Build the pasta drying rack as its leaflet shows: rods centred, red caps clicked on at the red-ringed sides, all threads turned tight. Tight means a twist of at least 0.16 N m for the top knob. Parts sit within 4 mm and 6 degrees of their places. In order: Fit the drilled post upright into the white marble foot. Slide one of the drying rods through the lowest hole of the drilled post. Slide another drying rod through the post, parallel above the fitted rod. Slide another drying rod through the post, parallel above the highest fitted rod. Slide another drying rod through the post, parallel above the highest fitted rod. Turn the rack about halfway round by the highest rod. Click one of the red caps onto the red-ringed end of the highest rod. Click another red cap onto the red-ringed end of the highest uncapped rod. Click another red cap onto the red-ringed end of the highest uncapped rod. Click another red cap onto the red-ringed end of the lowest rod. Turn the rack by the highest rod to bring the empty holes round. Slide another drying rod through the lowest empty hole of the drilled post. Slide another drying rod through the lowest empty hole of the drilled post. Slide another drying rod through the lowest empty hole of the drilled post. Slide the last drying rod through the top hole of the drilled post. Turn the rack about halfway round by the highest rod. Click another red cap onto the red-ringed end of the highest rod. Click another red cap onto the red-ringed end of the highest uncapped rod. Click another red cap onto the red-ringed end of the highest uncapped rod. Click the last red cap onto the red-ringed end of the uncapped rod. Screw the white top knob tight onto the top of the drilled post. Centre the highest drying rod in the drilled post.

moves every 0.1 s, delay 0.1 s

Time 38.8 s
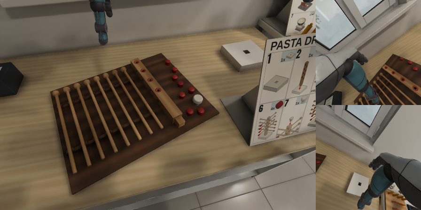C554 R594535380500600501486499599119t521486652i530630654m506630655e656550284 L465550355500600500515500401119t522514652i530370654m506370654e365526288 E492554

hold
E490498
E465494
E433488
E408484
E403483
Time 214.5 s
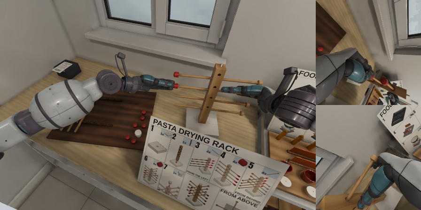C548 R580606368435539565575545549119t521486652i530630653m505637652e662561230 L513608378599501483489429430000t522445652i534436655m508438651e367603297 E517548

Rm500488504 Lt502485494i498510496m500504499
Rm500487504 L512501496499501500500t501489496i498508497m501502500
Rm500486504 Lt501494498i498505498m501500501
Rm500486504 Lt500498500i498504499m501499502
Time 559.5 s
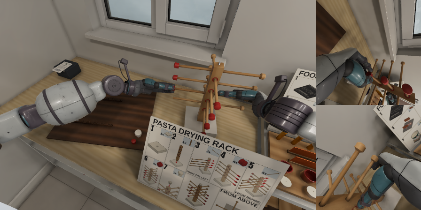C548 R579613370436538567576545547119t522487652i530625655m506630654e659571231 L514616382598498481485429431012t522459653i534426655m508426654e367597302 E517548

Lt500501500i500499500m500499500
hold
Lt500501500i500499500m500498500
Li500499500
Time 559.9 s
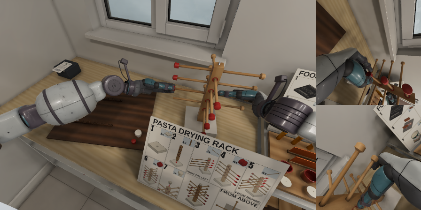C548 R579613370436538567576545547119t522487652i530625655m506630654e659571231 L514616382598498481485429431015t521460654i534424655m508425654e367597302 E517548

Lt500504500i500496500m500495500
Li500495500
Li500497500m500497500
hold
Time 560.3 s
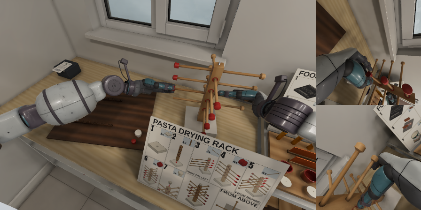C548 R579613370436538567576545547119t522487652i530625655m506630654e659571231 L514616382598498481485429431021t521463654i534421655m508421654e367597302 E517548

L498500500i499501499
L493500501
L489500503500500501500
L489498504501501502500m501500500
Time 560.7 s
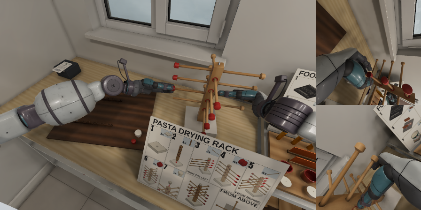C548 R579614370436538567576545547119t522487652i530625655m506630654e659571230 L513616382598498481485429431023t521464654i534421654m508421654e367597302 E517548

L491497503501502503500
R500500500 L495498502
hold
hold
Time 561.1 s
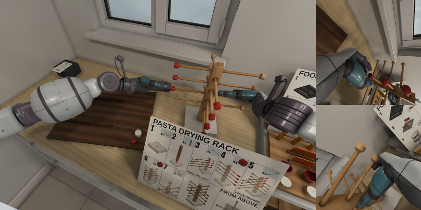C548 R579613370436538567576545547119t522487652i530625655m506630654e659571231 L510616383598501479486429431023t521464654i533421654m509421654e365595301 E517548

Lt500496499i500501500m500502500
Lt500494499i500504500m500505500
Lt500494500
Li500504500m500505500
Lt500497500i500504500m500505500
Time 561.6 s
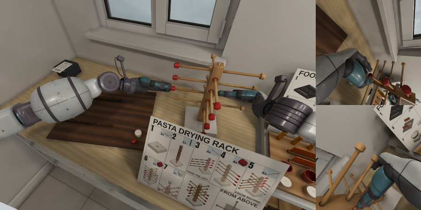C548 R579613370436538567576545547119t522487652i530625655m506630654e659571231 L510616383598501479486429431014t521459653i533424654m509425654e365595301 E517548

Lt500496500i500504500m500505500
Lt500495500i500504500m500505500
Li500504500m500505500
Lt500495500i500504500m500505500
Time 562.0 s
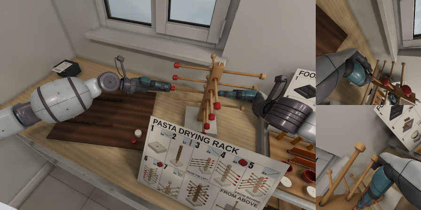C548 R579613370436538567576545547119t522487652i530625655m506630654e659571231 L510616383598501479486429431004t521455653i533429654m509431654e365595301 E517548

Lt500495500i500504500m500504500
Lt500495500i500504500
Lt500499500
Lt500494498i499503499m499504498
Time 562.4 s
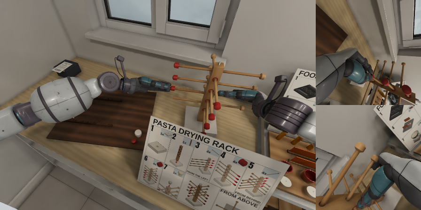C548 R579613370436538567576545547119t522487652i530625655m506630654e659571231 L510616383598501479486429431000t522450654i534433655m509435655e365595301 E517548

Lt501486495i499506498m499507497
Lt503474489i498511495m498512493
Lt503478491i498510496m499510495
Lt502486495i498506498m499507497
Lt501494498i499502500m500503499
Lt500500499i500499501m499500500
Lt500500499i501499500
hold
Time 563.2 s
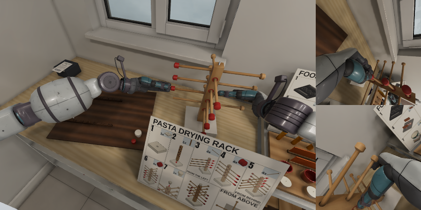C548 R579613370436538567576545547119t522487652i530625655m506630654e659571231 L510616383598501479486429431000t522447653i533435655m509436654e365595301 E517548

hold
hold
Lt500498500i499500500
Li499501500
hold
Lt500497500m501501500
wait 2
Lt500498499
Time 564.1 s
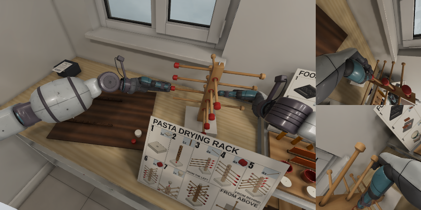C548 R579613370436538567576545547119t522487652i530625655m506630654e659571231 L510616383598501479486429431000t522448653i534434655m509436655e365595301 E517548

hold
hold
hold
Lt500497499
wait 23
Lt500498499
hold
hold
hold
hold
hold
hold
L502500500
L503501500
L504500499
L504500499m500501499
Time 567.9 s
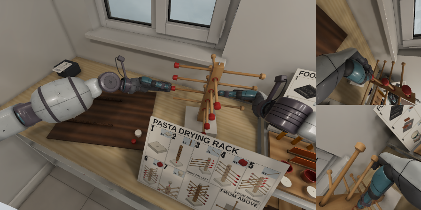C548 R579613370436538567576545547119t522487652i530625655m506630654e659571231 L510616383598501479486429431000t522448653i534434655m509436654e365595302 E517548

R497500501 L506499498
R494500501 L508500497t500497500
R492500502 L509500497
R490500502e496510505 L510500496t501487496i499506498m499504499
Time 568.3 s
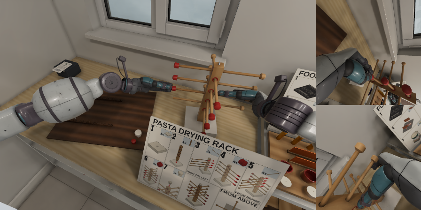C548 R579614370436538567576545546119t522487652i530625655m506632654e659571231 L512616382598501479486429431000t522449653i533434655m509438653e366595302 E517548

R487500502m500496501e494513506 L512499496t502476491i498511496m499508497
R485500502m500494502e494515506 L513499495t503471487i497513494m499510495
Rm500492503 L513499495t503473488i497510495m499511496
Rm500490504 Lt502480491i497508496m499508497
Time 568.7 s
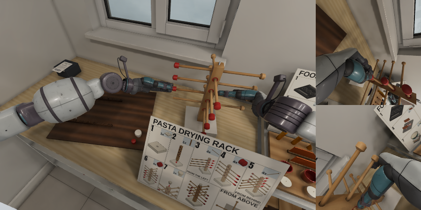C548 R579613371437539567577544546119t522487652i530625655m505636652e658574230 L512616382598501479486429431000t522446653i534436654m509439651e366595302 E517548

Rm501488504 Lt501485494i498507497m499506499
R486501503500500502500m501487504 Lt501489496i499505498m500504500
Rm501486504 Lt500494498i499502499m500502501
Rm500486504 Lt500496499i499501500m500500502
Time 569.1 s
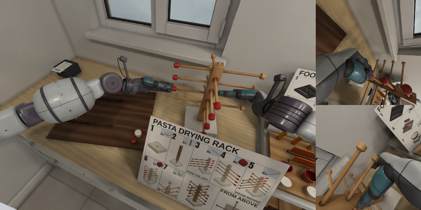C548 R579613370437539567577545546119t522486652i530625655m506635653e658574230 L512616382598501479486429431000t522446652i534436654m508440651e366595302 E517548

Rm500486504
L513499495
Rm500488503
hold
R487500502 L511499495
R490500501 L508499496
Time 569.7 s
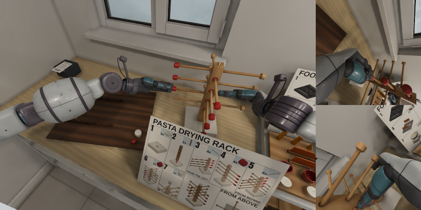C548 R579613370437539567577545546119t522487652i530625655m506630655e658574230 L512616382598501479486429431000t522448653i533435654m508441651e366595302 E517548

R494500500 L505499497m500498501
R497500500 L502499498
R501501499m500494501 L499499499t500493498i500503499
R506501499m500498500 L496500500t500492497m500502500
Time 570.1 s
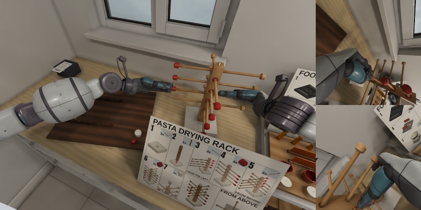C548 R580613370436539567576545547117t522487652i530625655m506624656e659574229 L512616382598501479486429431000t522448653i533435655m508439652e366595302 E517548

R508501498m500501499 L495500501t500491497i499504498m500502500
Rm500506499 Lt500492497
Rm500508498 Lt500491497
Lt500489496i499505498m500503498
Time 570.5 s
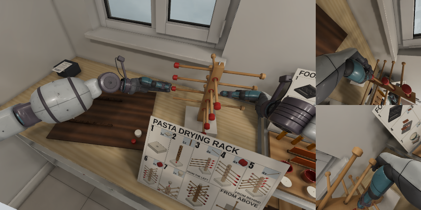C548 R582613369436538567576546546117t522486652i530625655m506623656e659573227 L510616382598501479486429431000t522447653i534435654m508438653e365595301 E517548

Rm500504499 Lt501488496m500504498
Lt501487495i499506498
Lt501487495i498506498m500505498
Lt500491497i498504499m500503499
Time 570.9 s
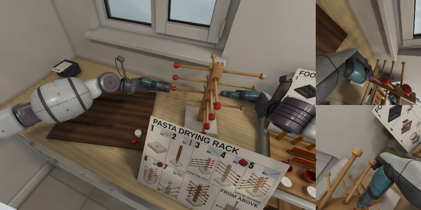C548 R582613369436538567576546546119t522486652i530625655m506630655e659574227 L510616382598501479486429431000t523446653i534435654m509438653e365595301 E517548

Lt500498499i499501500m499499501
Lt500501500i501500500m499498501
Li501500500
Lt500499499
hold
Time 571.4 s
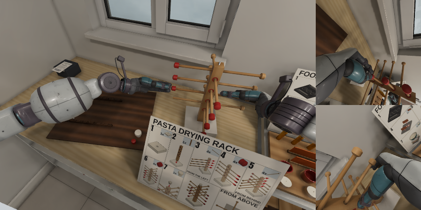C548 R582613369436538567576546546119t522487652i530625655m506630655e659574227 L510616382598501479486429431000t523448653i534434655m508437654e365595301 E517548

Li499501499
hold
hold
hold
Lm501500500
Lt500498500
hold
hold
hold
Lm499501500
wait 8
Lm501501499
hold
hold
hold
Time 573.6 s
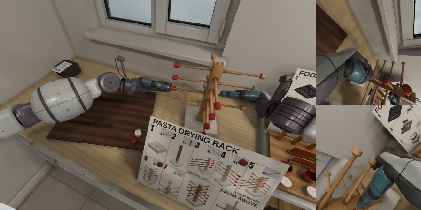C548 R582613369436538567576546546119t522487652i530625655m506630655e659574227 L510616382598501479486429431000t523447653i534434654m509437654e365595301 E517548

hold
hold
hold
Lm499500500
hold
hold
hold
hold
hold
hold
Lm501501500
hold
hold
hold
Lt500498499
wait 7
Lm499501500
hold
hold
hold
hold
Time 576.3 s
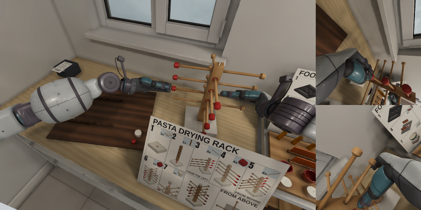C548 R582613369436538567576546546119t522487652i530626655m506630655e659574227 L510616382598501479486429431000t523447652i534434654m508437654e365595301 E517548

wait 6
Ri500504499
hold
R501501500 L498500500
R506504499 L487500502501502501500t500502500i500498500m501496500
R511508499 L476500503501505503500t500510501i500492501m501489500
